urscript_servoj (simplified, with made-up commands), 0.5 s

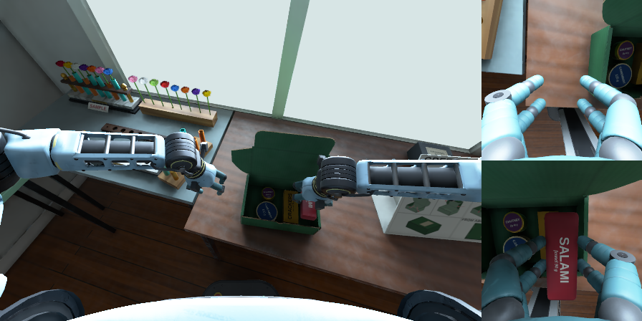R joints 87 60 -117 129 -127 68 -1, 391 -213 146, 25 -5 -97, -17 -99 1, 39, tips 19 -27 131, 19 27 131, -19 27 131, -19 -27 131. L joints 85 43 -109 116 -111 61 -19, 421 96 156, 15 -16 -98, -15 -98 13, 47, tips 19 31 131, 19 -31 131, -19 -31 131, -19 31 131. Torso joints 813. Base. Head 0 54. Camera 127 -1 703, 59 0 -81, 0 -100 0
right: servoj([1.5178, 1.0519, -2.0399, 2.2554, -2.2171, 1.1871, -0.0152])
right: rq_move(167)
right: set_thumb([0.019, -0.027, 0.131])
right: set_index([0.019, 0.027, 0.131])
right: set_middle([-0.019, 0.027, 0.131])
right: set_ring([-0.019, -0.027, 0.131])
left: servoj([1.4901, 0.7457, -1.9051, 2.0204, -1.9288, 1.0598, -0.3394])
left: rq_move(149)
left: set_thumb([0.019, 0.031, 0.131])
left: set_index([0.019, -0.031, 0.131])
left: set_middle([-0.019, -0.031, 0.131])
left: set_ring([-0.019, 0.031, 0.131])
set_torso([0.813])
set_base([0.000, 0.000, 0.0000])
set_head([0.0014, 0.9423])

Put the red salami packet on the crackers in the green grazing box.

right: servoj([1.4682, 0.9093, -2.0151, 2.1601, -2.2173, 1.1792, 0.0376])
right: rq_move(201)
right: set_thumb([0.019, -0.020, 0.129])
right: set_index([0.019, 0.015, 0.127])
right: set_middle([-0.019, 0.015, 0.128])
right: set_ring([-0.019, -0.015, 0.128])
left: servoj([1.4901, 0.7473, -1.9053, 2.0223, -1.9299, 1.0593, -0.3390])
left: set_thumb([0.019, 0.032, 0.131])
left: set_index([0.019, -0.032, 0.131])
left: set_middle([-0.019, -0.032, 0.131])
set_base([0.000, 0.000, 0.0002])
